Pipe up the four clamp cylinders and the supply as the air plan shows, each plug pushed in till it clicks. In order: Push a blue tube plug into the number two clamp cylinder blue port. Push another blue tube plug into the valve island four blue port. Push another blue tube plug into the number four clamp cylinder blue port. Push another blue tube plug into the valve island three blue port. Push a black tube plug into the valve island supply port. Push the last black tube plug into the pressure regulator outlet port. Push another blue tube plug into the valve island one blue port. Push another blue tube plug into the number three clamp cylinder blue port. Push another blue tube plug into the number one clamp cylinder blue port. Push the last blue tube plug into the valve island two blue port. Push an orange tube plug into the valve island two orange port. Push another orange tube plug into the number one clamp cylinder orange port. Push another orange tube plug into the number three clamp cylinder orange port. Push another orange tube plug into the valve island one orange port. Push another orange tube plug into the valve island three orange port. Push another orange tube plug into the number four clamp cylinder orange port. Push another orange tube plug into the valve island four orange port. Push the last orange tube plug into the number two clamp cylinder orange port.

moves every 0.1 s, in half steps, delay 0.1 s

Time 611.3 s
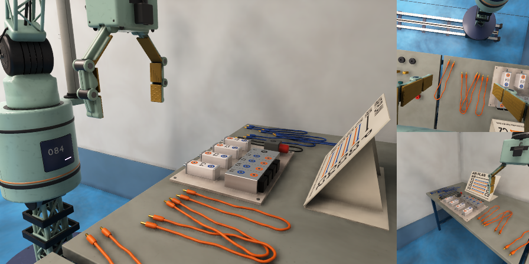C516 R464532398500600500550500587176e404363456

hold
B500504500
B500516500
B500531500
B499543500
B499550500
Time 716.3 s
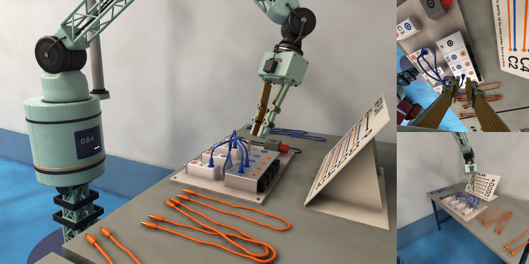C516 R551556462467592477553497415020e488406506

R519442544516484502500
R507470548522478502500
R499490550526474501500
R495500552528472501500
R495500552528472501500
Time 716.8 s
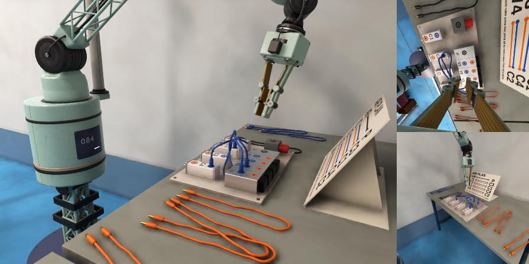C516 R553548474470594486568511427020e484401509

R495500552528472501500
R497500550530472501500
R497502550530474501500
R495502550530474499530
R495502552530472499500
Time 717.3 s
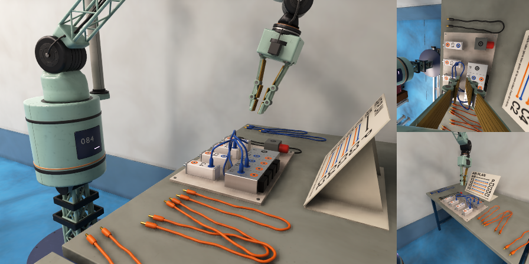C516 R551548487471596501584526452020e483398510

R495500550530472501500
R497502550530472501500
R497504550530472501500
R497502552528472501500
R499504552528474501500
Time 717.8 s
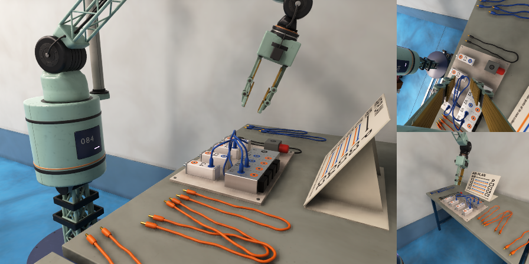C516 R550548501468593516593535484050e484400510

R497502552530474501500
R497502550530472501500
R497504550530472501500
R497504550528472501500
R499502550528472501500
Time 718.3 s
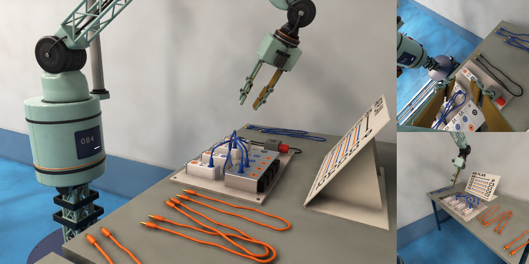C516 R550548515461587529592535518050e488404511

R499502552528474501500
R499504552528474501500
R497504552528472501500
R497504552528472501500
R499504550528474501500
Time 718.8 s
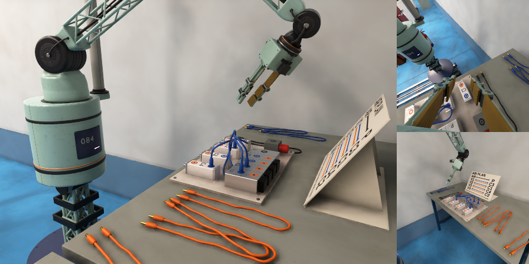C516 R549548529451579537582527550050e495412514

R499510552528474501500
R499520552528472503500
R499540552528472503500
R499562552528472501500
R499582552526474501500
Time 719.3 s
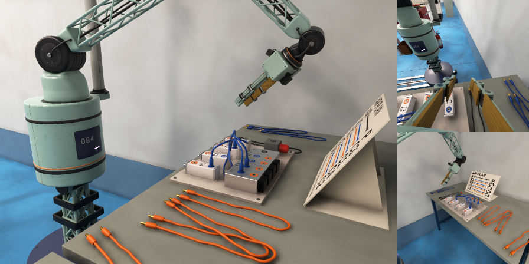C516 R549554543440569541565512575050e504424520

R501590546524478502500
R499592532518486502500
R498586518510492500500
R500570506
R500552502
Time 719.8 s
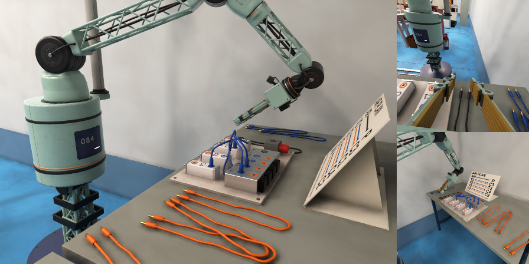C516 R549579552431560541551501586050e517451526

R500528498
R500512500
hold
hold
hold
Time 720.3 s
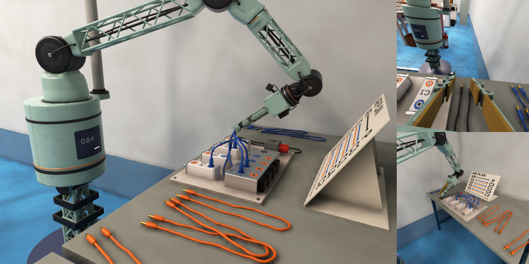C516 R549583552432561541552500585050e518453525

hold
hold
R500514500502500502472
R500530500
R500540498
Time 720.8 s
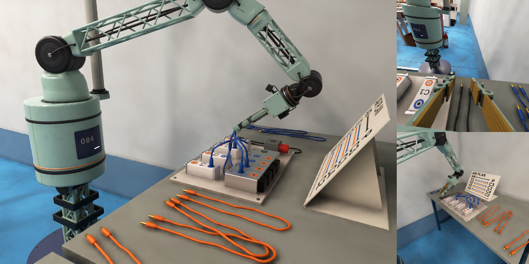C516 R549585552432561541552500585049e518454525

R500534500
R500530500
R500526500
R500522500
R500516500
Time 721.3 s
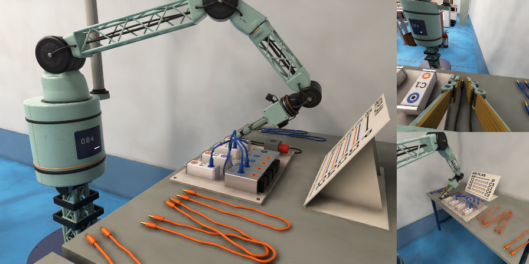C516 R549594552432560542552500585022e520461525

R500510500
R500506500
hold
R500500500500500500478
hold
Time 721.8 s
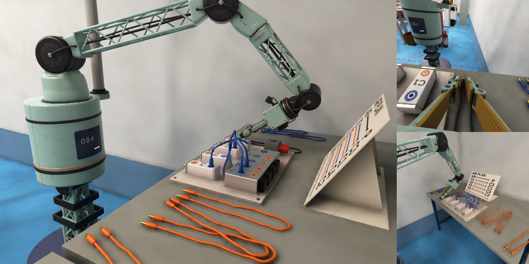C516 R549596552432560542552500585021e521463525

hold
hold
hold
hold
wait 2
R500482496
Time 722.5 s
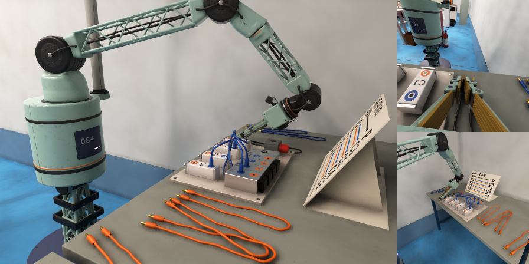C516 R549596552432560542552500585011e521463525

R500462492500500498500
R500440480500496490500
R501432468502490482500
R501440462502486476500
R501458464501482472500
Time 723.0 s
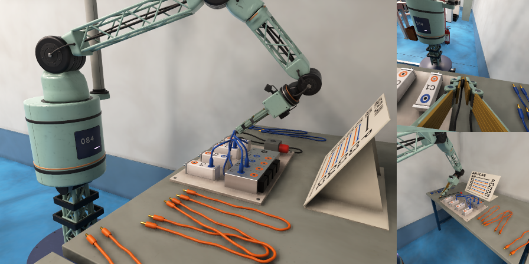C516 R549583547436566540548494587011e517450523

R501470466499480470500
R503472468499480468500
R503474466499480468500
R505476466499482466500
R507478464499482468500
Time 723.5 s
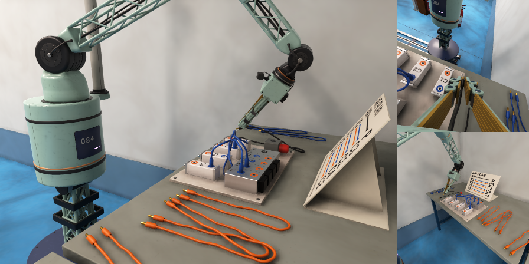C516 R549575537453583531527479594011e503424521

R507478464499482468500
R511482464501482468500
R511484464501482466500
R513486464501482466500
R513486464499482468500
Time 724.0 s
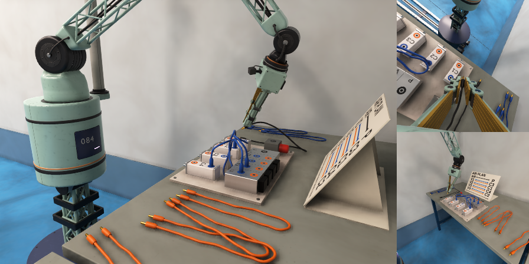C516 R552570527475593528502472596011e492407517

R515488462501482468500
R513488464501482468500
R513488462501482466500
R513488462501484466500
R513490462501484468500
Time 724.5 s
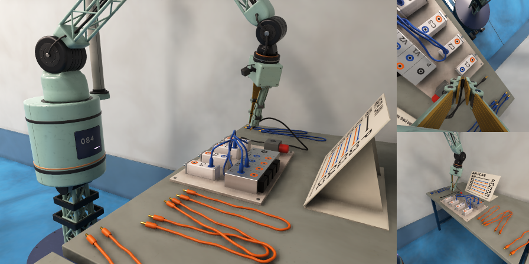C516 R556567518497596527480473594011e483399513

R511492462503482468500
R511492462503482466500
R505492460503484468500
R501494460503484470500
R499496462503484470500
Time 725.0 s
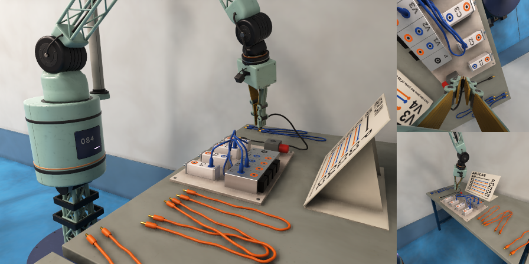C516 R558565507520593531457480588011e475392504

R497496462503486472500
R495498462501486472500
R493500462501484472500
R491500458503484472500
R489500450503484472500
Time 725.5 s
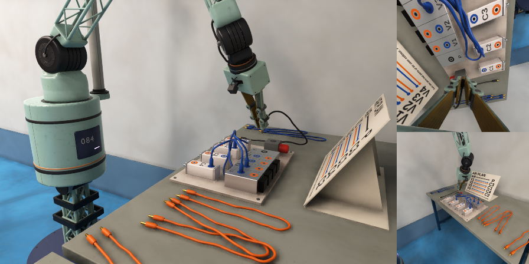C516 R557565495540584537440493580011e469392490

R487504438504486476500
R489512434504490482500
R493520452502494490500
R500526476
R502532492
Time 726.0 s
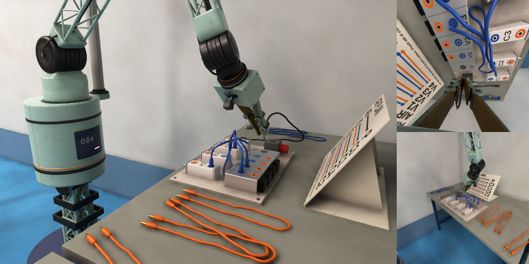C516 R555569482547577543433500574011e468399475

R504534496
R504522498
R502508500
R500502500
hold
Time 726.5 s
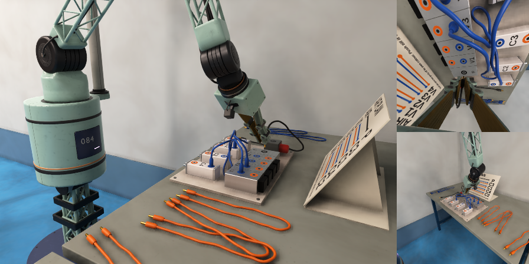C516 R555574482547577542433500574011e471402473

hold
hold
hold
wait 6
R500510502
R500520502
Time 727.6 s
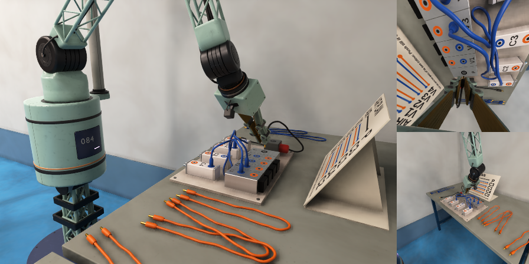C516 R555574482547577542433500574011e471402473

R502528500
R500526500
R500516500
hold
hold
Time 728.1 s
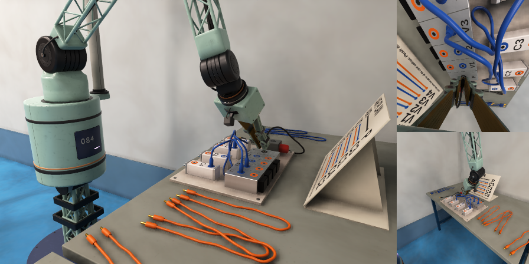C516 R555579482548577542433501574011e474406472

R500504502492500510500
R500506502486500516500
R500508502486500514500
R498510500
R498518498
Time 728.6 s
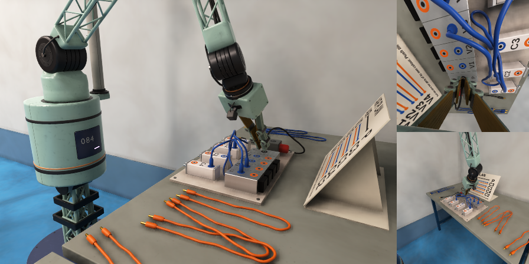C516 R556580482541583537433501574011e474404477

R498522498
R500522500
hold
hold
R500504500498502504514
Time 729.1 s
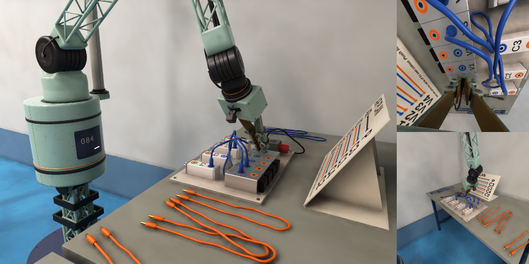C516 R555581482542583537433501574011e475405476

R500498500498500504509
hold
hold
hold
R500498500
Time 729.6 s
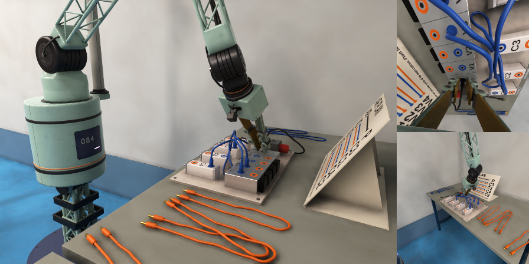C516 R555581482541584537433500574020e475405477

hold
hold
hold
R494486494
R484466486
R470440475
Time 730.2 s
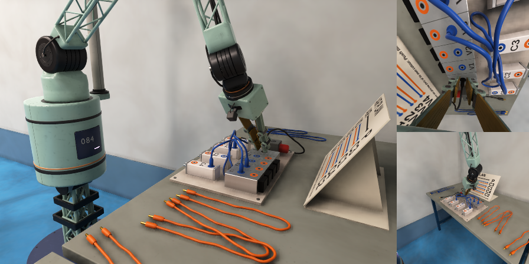C516 R555579481541584536433500574020e472402477

R461422467
R457412461
R457414465502500502500
R466428483502506510500
R474444507502512518500
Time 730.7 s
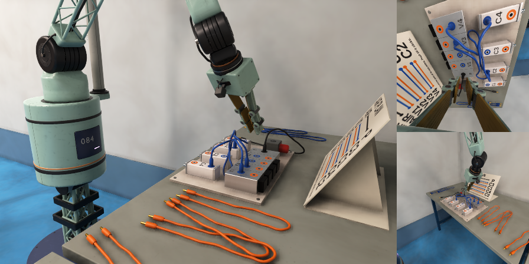C516 R545560473542583536434501575020e458389477

R491470532503516526500
R503492548503520530500
R511504558503520532500
R511504560503520532500
R511504556503522532500
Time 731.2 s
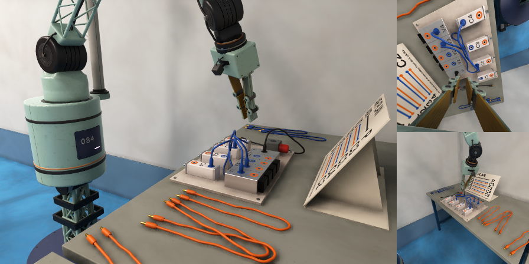C516 R543552481529590532449486585020e456382489

R509506556503522532500
R509504556503522530500
R511506556503522530530
R511506556503522530500
R511506556505522530500
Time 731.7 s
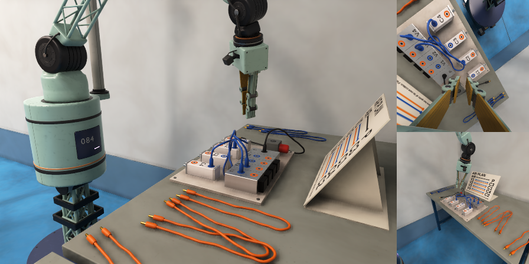C516 R545553496509595530474473593020e465385500

R509506554505522530500
R511508554505522528500
R511508554505522528500
R509506554505522530500
R511508554505522530500
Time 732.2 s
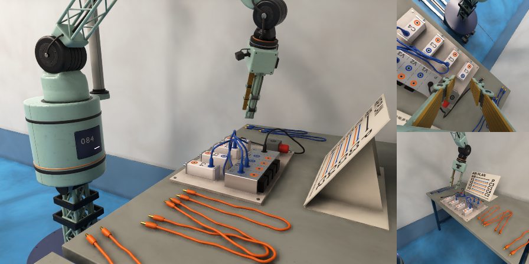C516 R548555511489594532502468595050e476392507

R511508556505524530500
R509508554505522528500
R509510552505522528500
R509510552507524528500
R509510554507524530500
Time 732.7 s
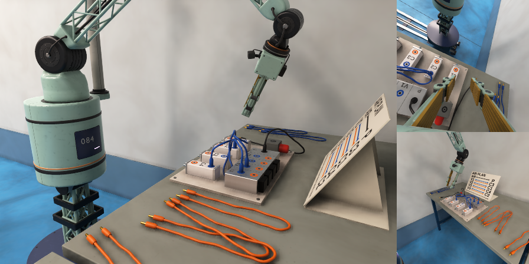C516 R550557525471588537531472591050e488404513

R509510554507522530500
R511510552507522528500
R509510552507524528500
R507510552507524528500
R509514552507524530500
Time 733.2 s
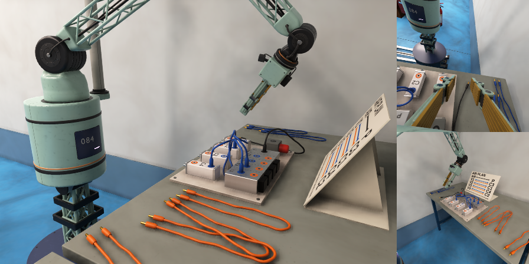C516 R553559540457577547556482581050e499418516

R509520550507524530500
R507538550507524528500
R507558548507522526500
R505576534506516518500
R502580518506510510500
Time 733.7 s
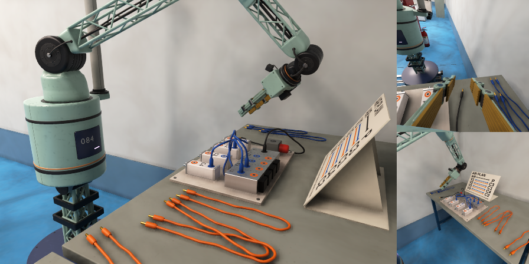C516 R555567553449564558574498567050e509435517

R500566508
R502552502502504500500
R500528500500504498500
R502512500
R500502500
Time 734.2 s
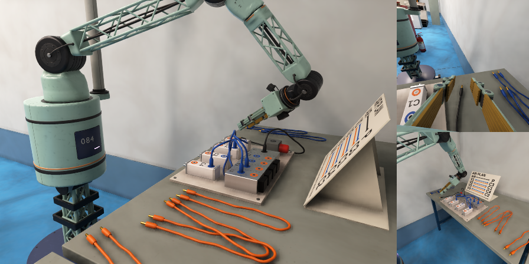C516 R555583556449559562577501563050e515449516

hold
hold
hold
hold
R500520500496502498472
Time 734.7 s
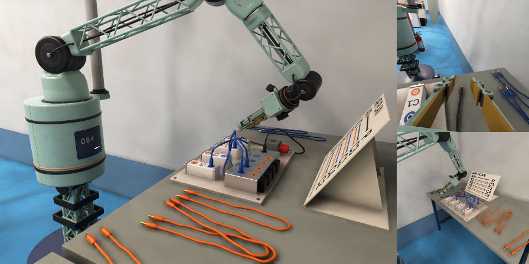C516 R555583556449560562578500563050e515449516

R498538500494504496500
R498546500496504496500
R500542500
R500534500
R500524500
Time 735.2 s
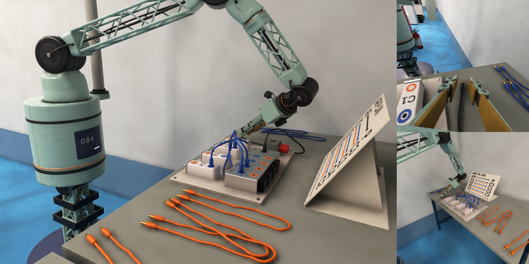C516 R555592556452562562579500561027e516452516

R500514500
R500508500
hold
R500500500500500500478
hold
